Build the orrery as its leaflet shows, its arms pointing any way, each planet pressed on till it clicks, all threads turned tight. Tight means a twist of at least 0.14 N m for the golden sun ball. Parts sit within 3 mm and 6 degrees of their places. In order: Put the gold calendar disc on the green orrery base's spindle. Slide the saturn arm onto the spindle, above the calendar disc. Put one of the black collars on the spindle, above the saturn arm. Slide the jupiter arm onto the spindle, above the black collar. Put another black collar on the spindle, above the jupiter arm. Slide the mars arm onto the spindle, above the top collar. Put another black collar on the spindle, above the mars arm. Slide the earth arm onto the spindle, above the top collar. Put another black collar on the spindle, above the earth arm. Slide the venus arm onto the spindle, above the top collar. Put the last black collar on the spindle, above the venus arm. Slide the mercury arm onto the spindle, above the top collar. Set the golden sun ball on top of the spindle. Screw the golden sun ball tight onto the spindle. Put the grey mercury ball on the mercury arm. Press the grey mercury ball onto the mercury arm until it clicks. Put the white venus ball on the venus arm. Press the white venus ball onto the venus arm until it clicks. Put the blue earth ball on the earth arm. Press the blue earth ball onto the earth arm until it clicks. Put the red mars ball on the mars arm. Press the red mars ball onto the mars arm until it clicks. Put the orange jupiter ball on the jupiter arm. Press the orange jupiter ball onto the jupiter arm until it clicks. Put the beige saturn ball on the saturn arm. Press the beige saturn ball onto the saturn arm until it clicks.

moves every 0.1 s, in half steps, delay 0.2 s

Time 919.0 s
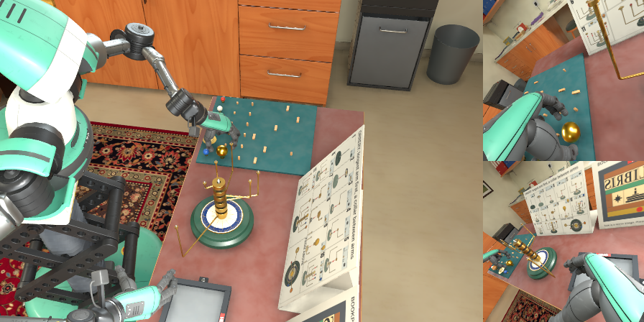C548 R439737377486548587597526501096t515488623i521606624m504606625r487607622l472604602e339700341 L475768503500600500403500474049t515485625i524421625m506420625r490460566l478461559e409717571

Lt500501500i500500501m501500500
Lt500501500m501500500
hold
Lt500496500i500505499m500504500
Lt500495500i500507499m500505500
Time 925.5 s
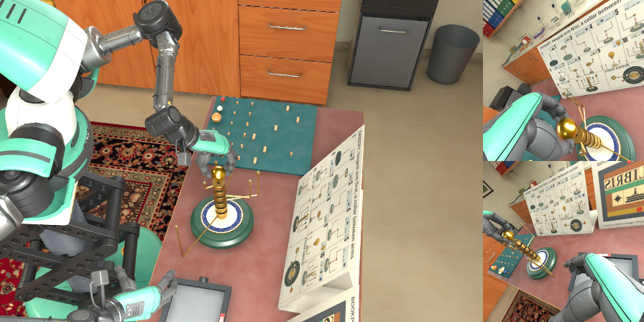C548 R439737377486548587597526501096t515488623i521606624m504606625r487607622l472604602e339699341 L477725440500600500405500468027t514475624i523432625m506434625r490457556l478458551e440668516

L501504506500606500500t503486497i499509497
L500504503502608501500
L500504500500608500500e487534572
L500506500500604500500
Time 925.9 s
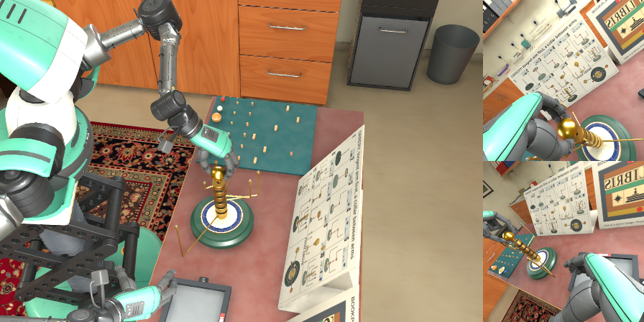C548 R439737377486548587597526501096t515488623i521606624m504606625r487607622l472604602e339699341 L477726440500600500407500537027t514475624i523432625m506434624r490457556l478458551e439673534

L500504500500600500500
L500504500499598502500
L500504500499596502500
L498504499500594500500
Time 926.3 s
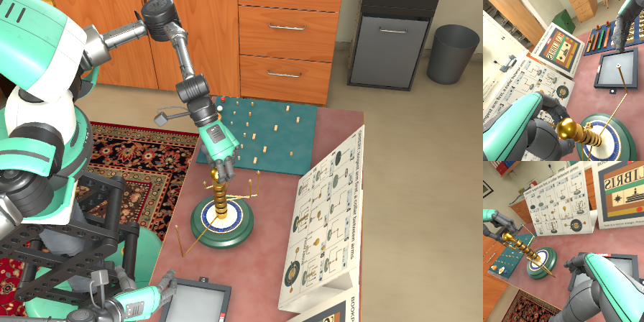C548 R439737377486548587597526501096t515488623i521606624m504606625r487607622l472604602e339699341 L477726440500600500457500590027t514475624i523432625m506434624r490457556l478458551e438682541

L498504499500594500500
L497504500502596501500e522524433
L497504500502596501500
L497504500501596498500
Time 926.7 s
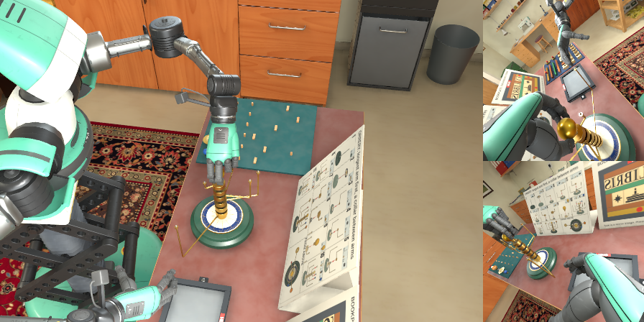C548 R439737377486548586597526501096t515488623i521606624m504606625r487607622l472604602e339699341 L477726440500600500525500597027t514475624i523432625m506434624r490457556l478458551e442691532

L499504502501594498500
L499504502503590500500e504476397
L497502500503560500500
L499502502503524500500
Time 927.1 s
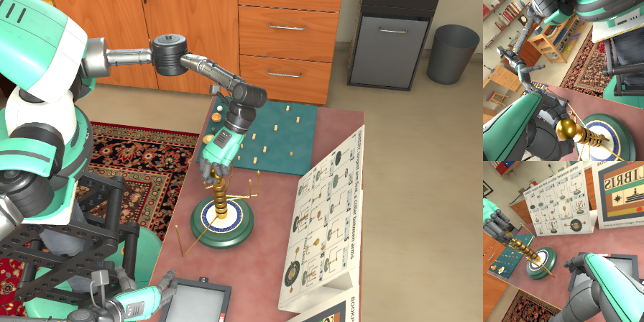C548 R439737377486548587597526501096t515488623i521606624m504606625r487607622l472604602e339699341 L477726440500600498581501558027t514475624i523432625m506434624r490457556l478458551e445691512

hold
hold
L497500500501492498500t503488498i499507499m500503499
L497496500501486498500t501496500i500503500m500501500
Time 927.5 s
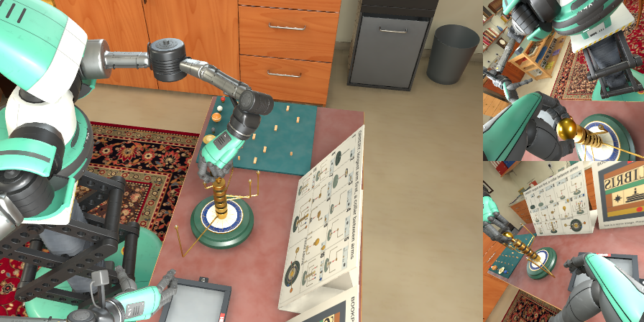C548 R439737377486548587597526501096t515488623i521606624m504606625r487607622l472604602e339699341 L477726440500600499587501549027t514475624i523432625m506434624r490457556l478458551e444690508

L497496500501474498500t500500499i500499500m500499500
L497498500501458498500t500501500i500498500e500496550
L500502500500432500500i500498500m500498500
L502502501498408499500t500502500i500498500m500497500e491496596
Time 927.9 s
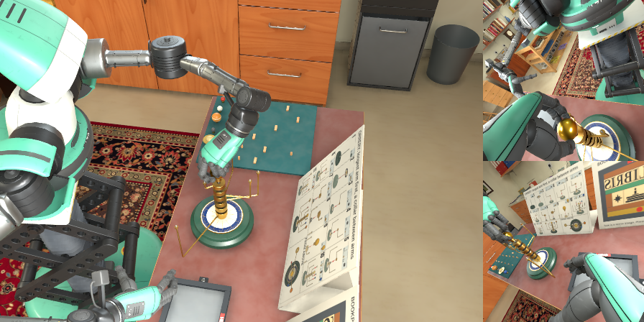C548 R439737377486548587597526501096t515488623i521606624m504606625r487607622l472604602e339699341 L476725440500600500576500564031t514477624i524431625m506433625r490457556l478458551e444690514

L503500503498398499500t500504500i500495500m500493500r500501501l500500501
L502500501497396500500t501505500i500495500m500493500r500502503l500502504e476474592
L500502500496396499500i500496500m500494500r500502506l500501503
L502502501497398497500i500498500r500500505l501502505
